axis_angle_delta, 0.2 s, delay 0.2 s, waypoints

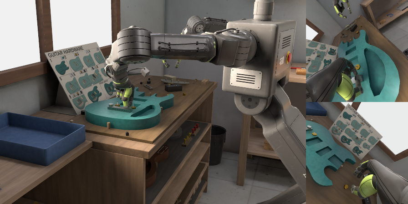R 483 -176 185, 0 0 -100, 96 28 0, 27, tips 15 26 124, 24 68 125, 6 68 125, -10 40 66, -21 39 60. L 463 199 70, 0 1 -100, -39 92 0, 6, tips 19 -32 106, 18 -61 108, 7 -45 62, -10 -43 56, -22 -41 51. Base. Camera -333 1240 496, 52 -80 -29, -84 -55 1

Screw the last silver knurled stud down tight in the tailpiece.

right position: 0.0 0.0 0.0; rotation: 0.28 0.24 -0.93 0.8; gripper: 2.8; thumb: 0.0 0.0 0.0; index: 0.0 0.0 0.0; middle: 0.0 0.0 0.0; ring: 0.0 0.0 -0.1; little: 0.0 0.0 0.0
left position: -0.1 -0.2 -0.2; rotation: -0.01 0.00 -1.00 41.7; gripper: 0.0; thumb: 0.0 -0.8 -0.4; index: 0.2 0.9 -0.4; middle: 0.0 0.1 0.0; ring: 0.0 0.0 0.0; little: 0.0 0.0 0.0
base: 0.0 0.0 0.0
